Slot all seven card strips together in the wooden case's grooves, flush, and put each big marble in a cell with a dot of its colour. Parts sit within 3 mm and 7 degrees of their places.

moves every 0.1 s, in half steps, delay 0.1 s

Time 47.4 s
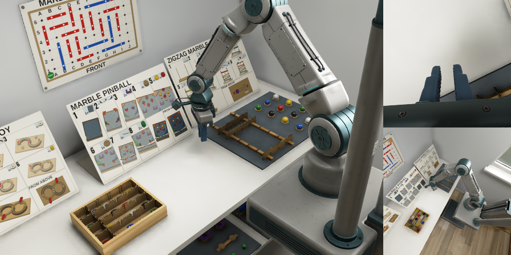C534 R502723562500600501468499595017e547594532

R581500579500470500500
R579500578500470500500
R580500576500470500500
R582500577500470500500
R572510567500472500500
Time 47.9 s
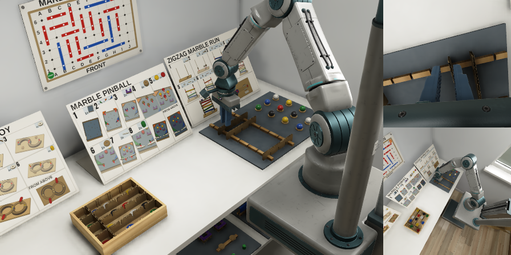C534 R525723583500600500443500582017e566597543

R553520551500480500500
R531520530500488500500
R513510513
hold
R500498500
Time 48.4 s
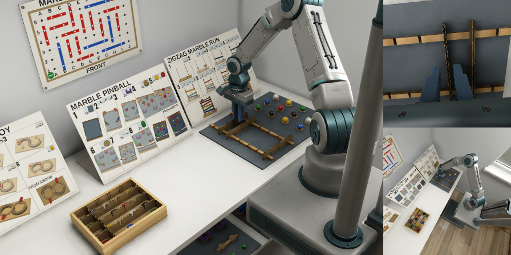C534 R533726591500600500434500575017e572602547

hold
hold
R500520500
R500540500
R500550500
R498546499
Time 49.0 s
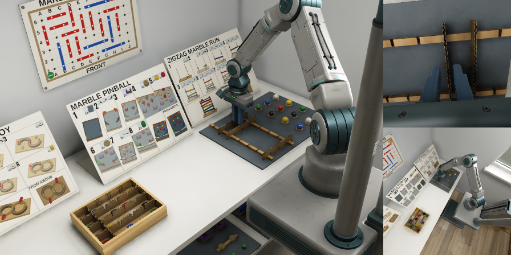C534 R533732591500600500434500575017e570606550

R498538499
R500528500
R502514501
R500504500
R500500500
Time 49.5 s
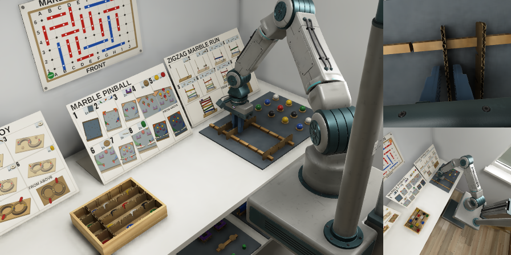C534 R533739591500600500434500575017e568610552

R500500500500500500483
hold
hold
hold
R500494500
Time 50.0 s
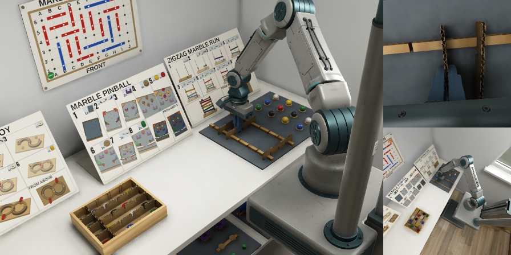C534 R533740591500600500434500575003e568610552

R500470500
R497442498
R486422485500504500500
R471418471500512500500
R448442450498520499500
